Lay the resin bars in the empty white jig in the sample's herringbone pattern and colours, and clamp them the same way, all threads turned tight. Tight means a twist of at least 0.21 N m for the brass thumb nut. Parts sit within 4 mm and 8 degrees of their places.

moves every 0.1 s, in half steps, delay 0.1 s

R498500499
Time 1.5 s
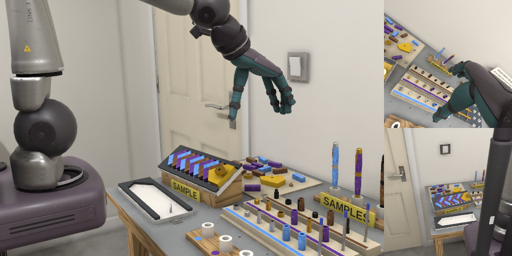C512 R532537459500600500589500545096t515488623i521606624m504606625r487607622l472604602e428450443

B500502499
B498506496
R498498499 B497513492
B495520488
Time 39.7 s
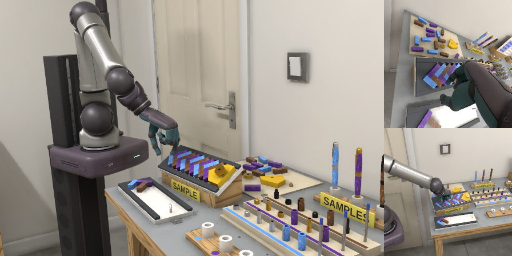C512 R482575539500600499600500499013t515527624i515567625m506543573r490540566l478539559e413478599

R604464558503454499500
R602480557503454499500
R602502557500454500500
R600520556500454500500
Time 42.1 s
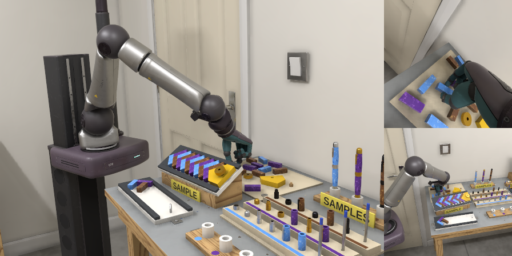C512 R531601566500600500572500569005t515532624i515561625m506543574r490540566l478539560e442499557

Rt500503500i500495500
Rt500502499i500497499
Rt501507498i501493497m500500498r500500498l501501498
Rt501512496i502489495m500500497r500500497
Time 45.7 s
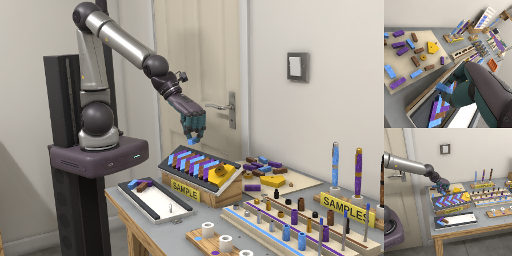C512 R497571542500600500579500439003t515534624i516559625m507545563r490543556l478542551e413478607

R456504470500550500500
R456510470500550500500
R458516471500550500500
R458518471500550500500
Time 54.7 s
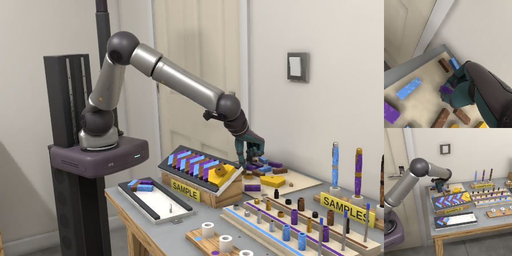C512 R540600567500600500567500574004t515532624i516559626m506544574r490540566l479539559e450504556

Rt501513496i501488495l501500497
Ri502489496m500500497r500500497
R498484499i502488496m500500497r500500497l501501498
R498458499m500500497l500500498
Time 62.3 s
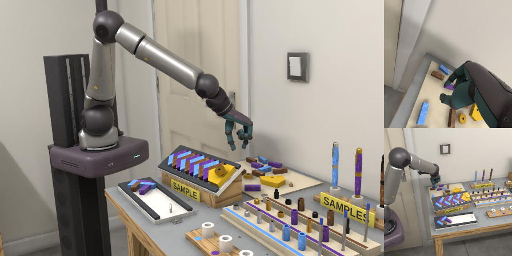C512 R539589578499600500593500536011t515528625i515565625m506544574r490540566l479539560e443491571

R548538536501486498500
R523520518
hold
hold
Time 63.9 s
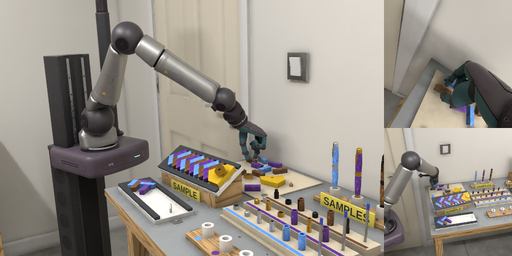C512 R547600584500600500590500544004t515533625i516561626m506544575r490540566l479539560e452497567

Rt500504499i500496499m500500499
Rt501509497i501492497m500500497r500500498l500500498
R496500500t502514495i502488495r500500497
Rm500500497l501500497
Rt501514496i502487496m500500497r500500497
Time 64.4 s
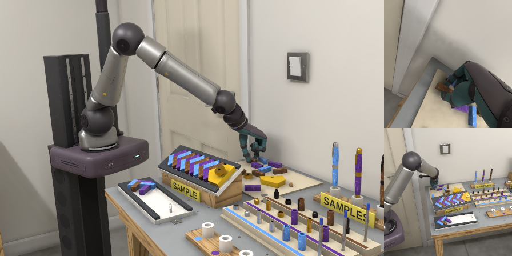C512 R547601584500600500590500544002t515534625i516560625m506544572r490540564l479539558e452497567

R498482499500502500500m500500497r500500497l501501498
R496452498m500500497r500500497l500500498
R489430491498510499500
R471424477498522499500t502514495m500500497r500500497l500500498
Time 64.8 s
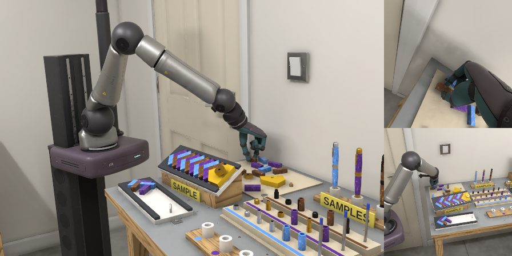C512 R547596584500600501590500543002t515535625i516560626m507544568r491540560l479540555e449494570

R454434465500536500500
R446450455500544500500m500500497l500501498
R442464453502548501500t502513496m500500497r499501498l500501498
R441470450500548500500
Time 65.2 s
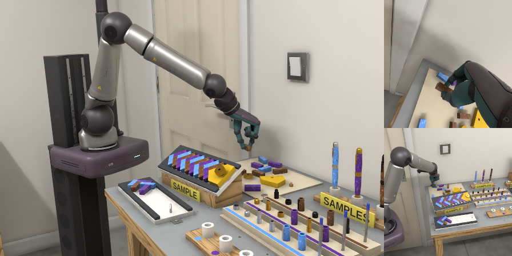C512 R540586578500600500597500523002t515535624i516560626m507544565r491540558l479540553e438486579

R441472450500548500500
R441472450500548500500m500501499r500502499l500501499
R441472450500550500500
R441472450500550500500
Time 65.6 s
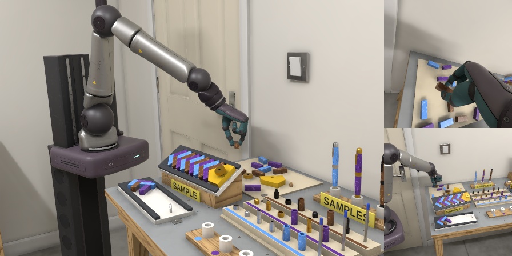C512 R530581569500600500600500495002t515535624i516560626m507545563r490542556l478542551e430481589

R440472452499550502500
R440472452499548502500
R443472451500548500500
R441472450500548500500
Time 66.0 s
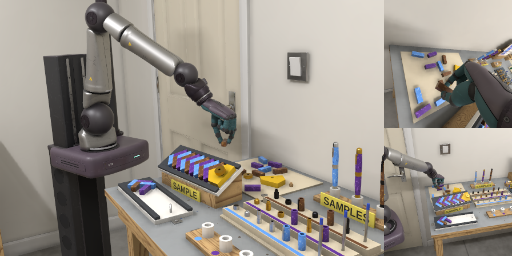C512 R520577561500600500594500466003t515535624i516560626m507545563r490542556l478542551e424479598

R441472450500550500500
R441474450499550502500
R441478450500550500500
R441482450500550500500
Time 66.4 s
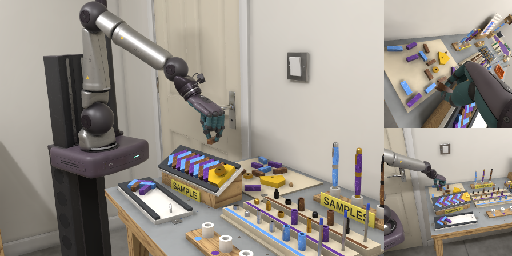C512 R511572552500600500580500440003t515535624i516560626m507545563r490542556l478542551e418478603

R441486450500550500500
R443490451499548502500
R443494451499548502500
R443498451500550500500
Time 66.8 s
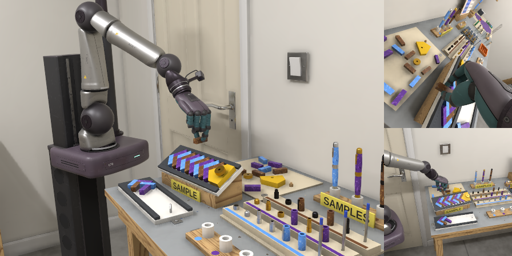C512 R501570544500600501560501420003t515535624i516560626m507545563r490542556l478542551e415478605

R441506450498550499500
R441516450498550499500
R441526450500548500500
R441536450500550500500
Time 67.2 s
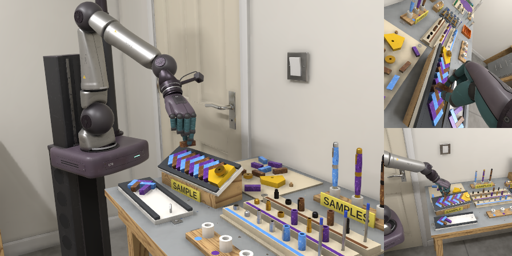C512 R491572535500600500534500406003t515535624i516560626m507545563r490542556l478542551e416478605

R443542451500550500500
R443546451499550502500
R443548451499548502500
R441554450500548500500
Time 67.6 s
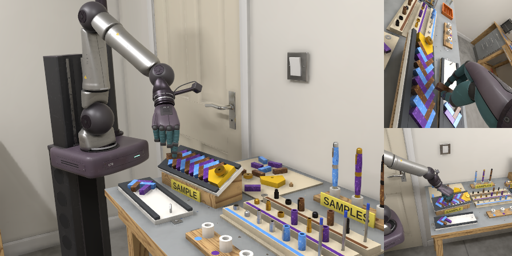C512 R481579527500600500505500400003t515535624i516560626m507545563r490542556l478542551e421478601

R442560453500548500500
R446566455500546500500
R457554464499536502500
R472534479500522500500
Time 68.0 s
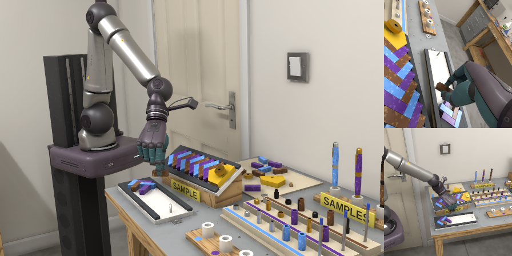C512 R472590519500600501477501403003t515535624i516560626m507545563r490542556l478542551e431480594

hold
hold
hold
hold
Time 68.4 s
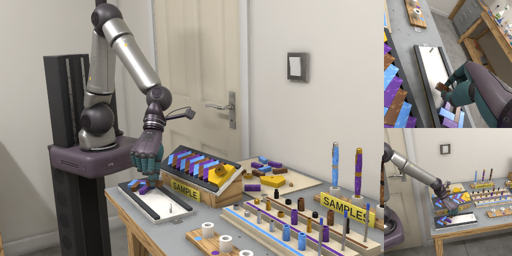C512 R470593517500600500471500404003t515535624i516560626m507545563r490542556l478542551e432481593

R500498500
hold
R499506502500498500500
R499522502500492500500
R496530505500490500500
R491530511498490499500
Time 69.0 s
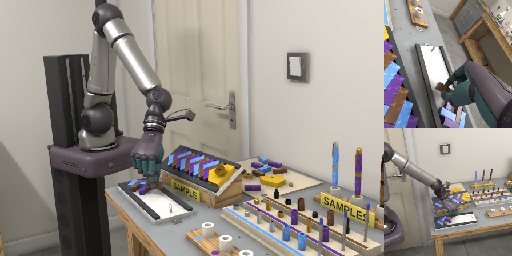C512 R470595517500600500474500404003t515535624i516560626m507545563r490542556l478542551e434481592

R483522514
R476514516
R473506512
R474502510i502486495r500501500
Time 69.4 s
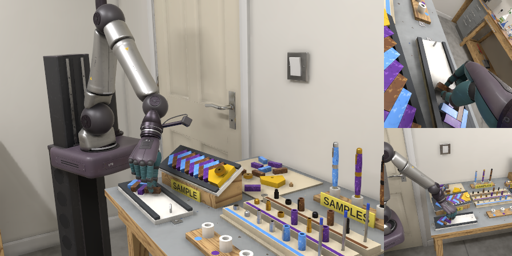C512 R467599519500600500476500403003t515535624i516560626m507545563r490542556l478542551e433481593

R480500506t500506498i501493498
R488500503t500501500i500500501r500499500
R493502501t500498500i500502500r500499500
Rt500496500i499504499
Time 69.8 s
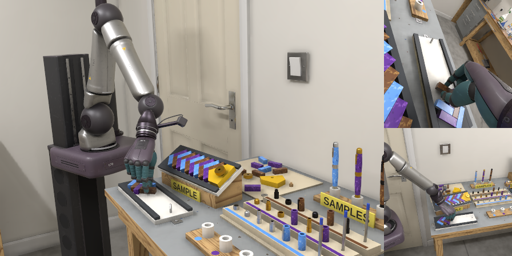C512 R465599520500600500476500403005t515533625i515561626m507545563r490542556l478542551e432481594

Rt500495500i499505499m500500502r500499502l500499501
Ri499503500m500498506r500499506l501497503
Ri500501500m500499504r500500505l500499504
Ri500499500m500499506r500499503l500499503
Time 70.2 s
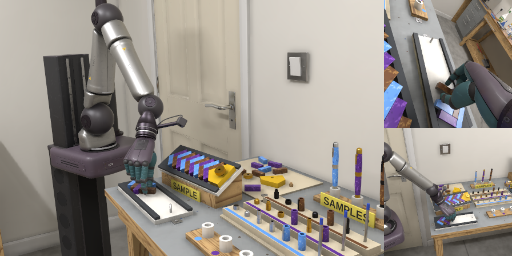C512 R464599520500600500476500403011t515529625i515566626m507544567r490541561l478540554e432481593

Rm499500505r500500502l500500502
Rm499500505r500500502l500500502
R499500502r500500502l501500502
Rm500500502r500500502
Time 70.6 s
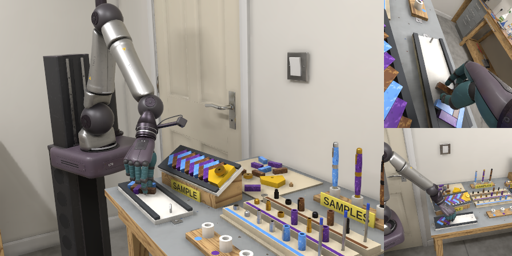C512 R465599520500600500476500403010t515529625i515565626m506543573r490541564l479539557e432481593

Rr500500502l500500502
Rm500500501r500500502l500500502
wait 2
R499470502
R504440506500498500500t500497500i500502500
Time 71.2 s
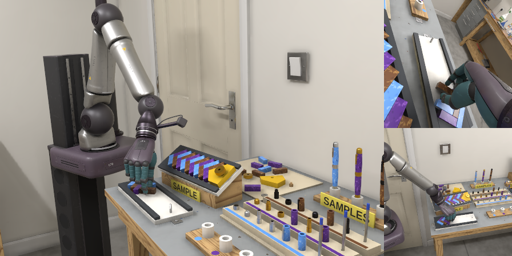C512 R465598520500600500476500403010t515529625i515565626m506543574r490541566l478539559e431481594

R523420523500490500500
R542420544500482500500
R568426564500474500500
R580430576500468500500
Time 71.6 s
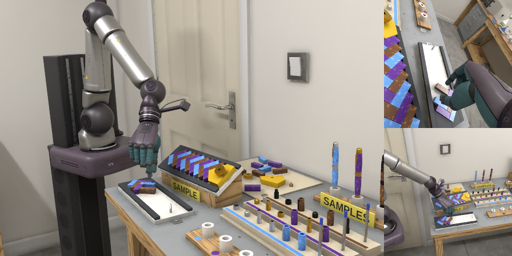C512 R471585526500600499485499401013t515527625i515567626m506544574r490541566l478539559e421478601

R588432584502466501500
R590436585502464501500
R593446588500462500500
R596462590500462500500
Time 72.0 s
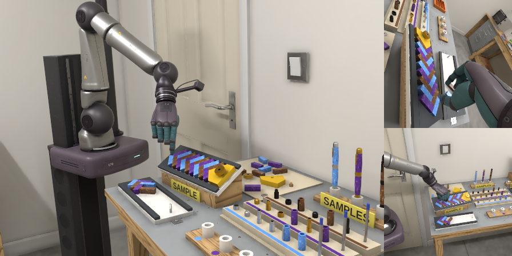C512 R487574541500600500506500400013t515526625i515567626m506544574r490541566l478539559e415478605

R597486592501462498500
R596510590503462499500
R590542585503464499500
R582568577500466500500
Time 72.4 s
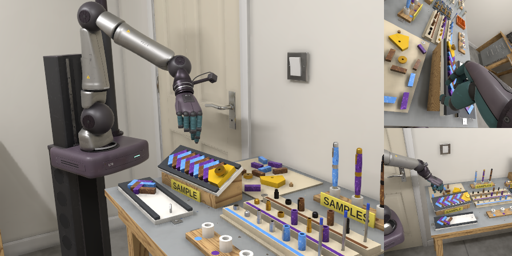C512 R503574556500600500528500404013t515526625i515567626m506544574r490541566l478539559e420478604

R574582571500470500500
R569584567501472498500
R563580562501474498500
R557574555501476498500
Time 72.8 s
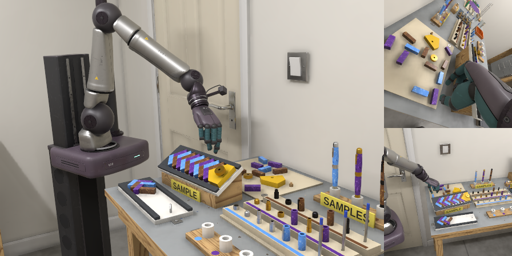C512 R516589568500600500544500410013t515526625i515567626m506544574r490541566l478539559e434480601

R538550538501484498500
R518526519501492498500
hold
hold
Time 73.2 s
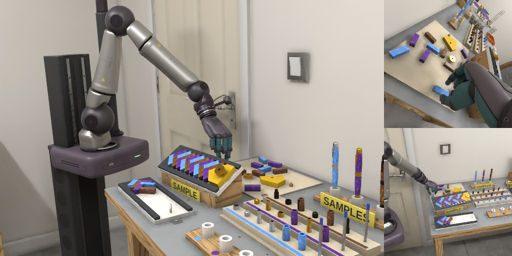C512 R521595573500600500550500413013t515526625i515567626m506544574r490541566l478539559e441482600

hold
R496518498500498500500
R496532498t500506500i500494500
R496534500
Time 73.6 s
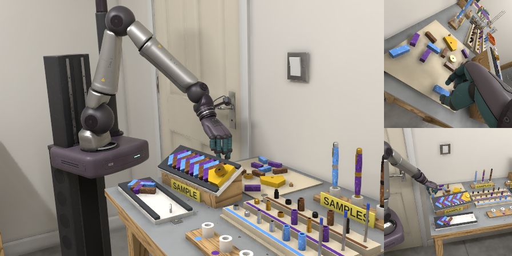C512 R521598573500600500551500414012t515528625i515565626m506544574r490541566l478539559e443483600

R496520498t500506500i500494500
R496508498t500505500i501494500
Rt500505500i501494500
Rt501503499i501496499
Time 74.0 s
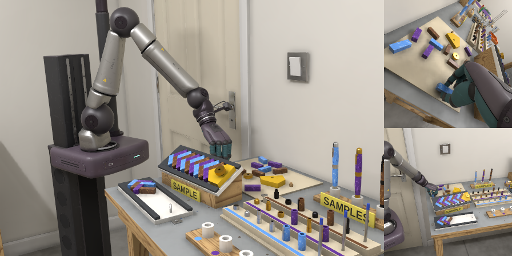C512 R521600573500600500551500414004t515533625i516560627m506544574r490541566l478539559e445484600

Rt501508497i501491496m500500498r500500498l500500499
Rt501513495i502487494m500500497r500500497l501500497
Rt501514495m500500497
R498482499i502488496m500500497r500500497l501501498
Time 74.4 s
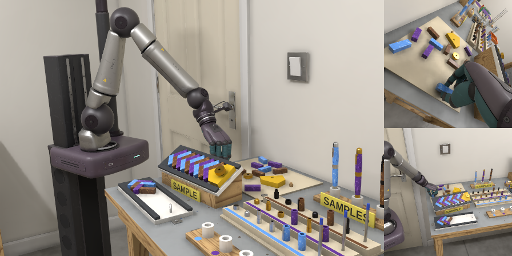C512 R521601573500600500551500414002t515534624i516558625m506544571r490541563l479539557e445484600

R498454499m500500497r500500497l500500498
R491426492500498500500m500500497l500500498
R478412480500492500500t501512497m500500497r500500497l500500498
R462406462500486500500
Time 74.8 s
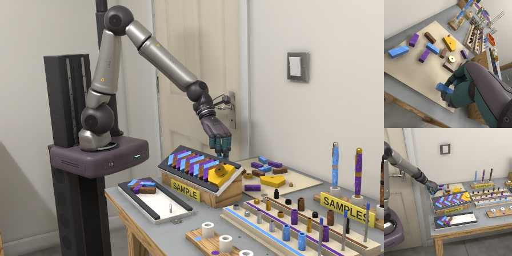C512 R520591571500600500552500415002t515534624i516559625m506544568r491541560l479540554e436481601

R448406445500480500500t502512496m500500497r499501497l500501498
R435408433500476500500
R428412425500474500500m500500497l500501498
R424428419500472500500r500501499
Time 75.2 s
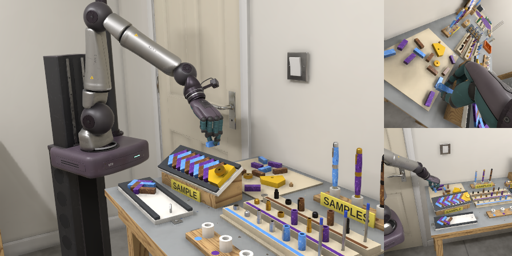C512 R510575561500600500562500422002t515534624i516559625m506544565r490541557l478541552e418478604

R421450416500470500500
R420472413500470500500m500501499r500501499l500501499
R418490412498468499500
R418504412500468500500
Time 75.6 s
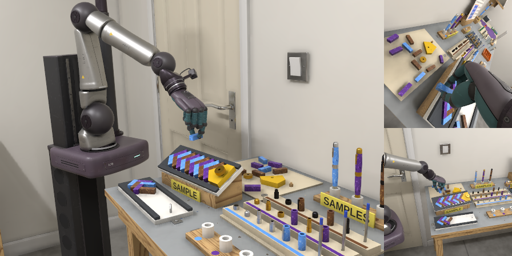C512 R497569546500600501575500434003t515534624i516559625m506545563r490542556l478542551e410478608

R420522413498470499500
R422538414498470499500
R422554414498470499500
R422562414500470500500
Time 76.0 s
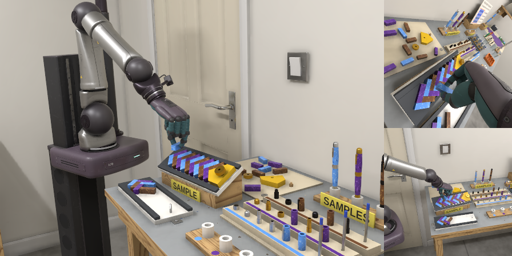C512 R483575532500600501585500448003t515534624i516559625m506545563r490542556l478542551e415478605

R424566415498470499500
R426566420498470499500
R430566424498472499500
R434566432498476499500
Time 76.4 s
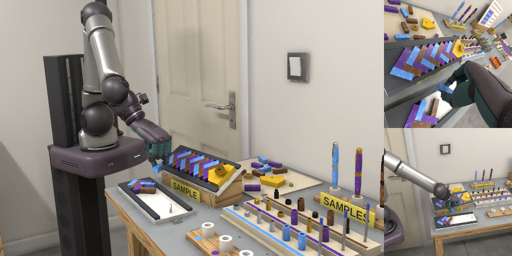C512 R471586518500600501593500463003t515534624i516559625m506545563r490542556l478542551e425480591

R452550451498482499500
R473528473
hold
hold
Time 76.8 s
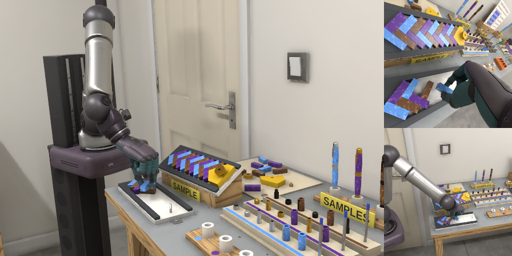C512 R465593511500600500596500470003t515534624i516559625m506545563r490542556l478542551e428483581

hold
R499514502500504500500
R496528505500508500500
R495534511500510500500
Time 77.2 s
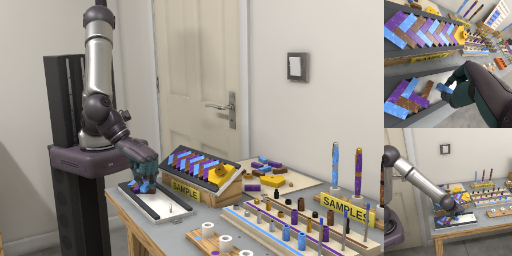C512 R465595511500600500595500469003t515534624i516559625m506545563r490542556l478542551e428483580

R495530517
R498518525
R501510529
R503502528
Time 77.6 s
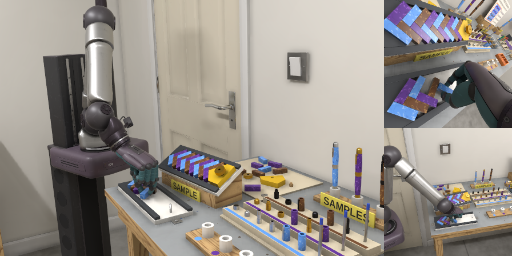C512 R465599514500600500594500466003t515534624i516559625m506545563r490542556l478542551e428483580

R504500526t501509498i501490497
R502500516t500503499i500497499
R500502509t500499500i500501500
Rt500497500i500503500
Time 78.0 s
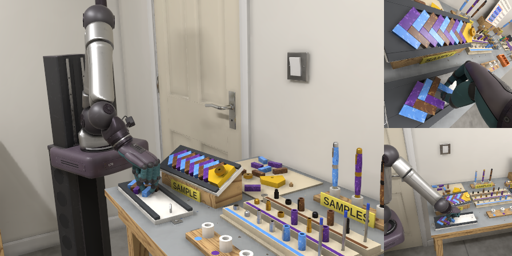C512 R465599517500600500594500466005t515532624i516560626m506545563r490542556l478542551e427482582

Rt500496500i499504500
hold
Rt500499500i499503500m500500502r500498502l500499501
Rm500501503r500498503
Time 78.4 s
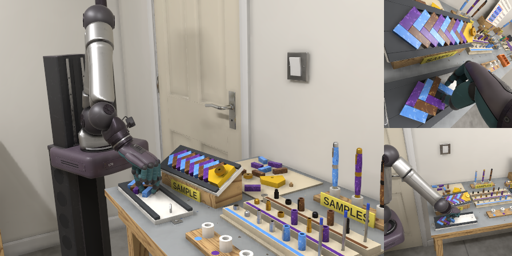C512 R465599518500600500594500466010t515529624i515564626m506545563r490542556l478542551e428483582

Ri500501500m500499506r500498503l501497503
R497484501r500500505l501498505
R499456502m500500504r500500504l501499503
R511432509500496500500t500497500i500502500m500500502r500499503l500500502
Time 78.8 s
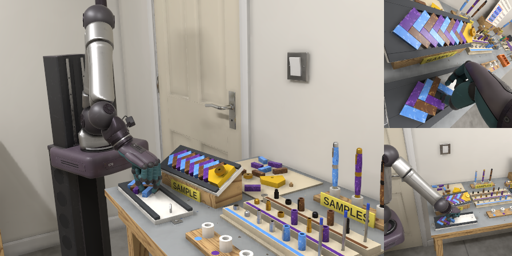C512 R465597518500600500594500466010t515529624i515565626m506544569r490540562l479539555e427482583

R534422523500490500500m500500502r500500502l500500502
R559424539500480500500m500500502r500500502
R583428551500474500500m500500502r500500502
R595432558500470500500m500500502r500500502l501500502
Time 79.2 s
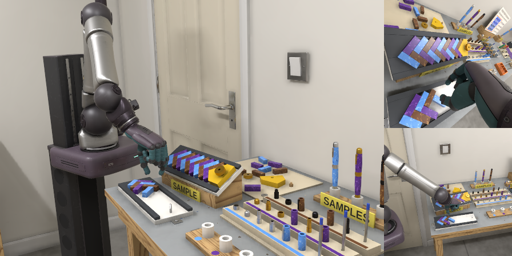C512 R474584523500600500597500475014t515526624i515567626m507544572r490540565l478539557e423479593

R599434563500468500500
R601440563500468500500m500500502
R603448564500466500500l500500501
R607462566500466500500m500499501
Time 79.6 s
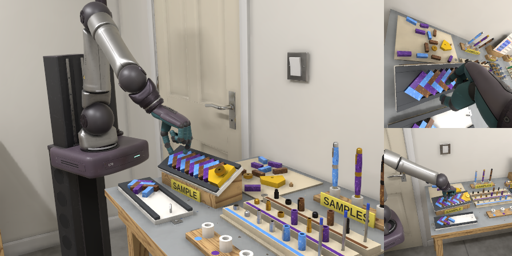C512 R491574533500600500600500494014t515526624i515567626m507544574r490540566l479539559e423479597

R609480569500464500500
R611500570501464498500
R609520569501464498500
R607538566501466498500
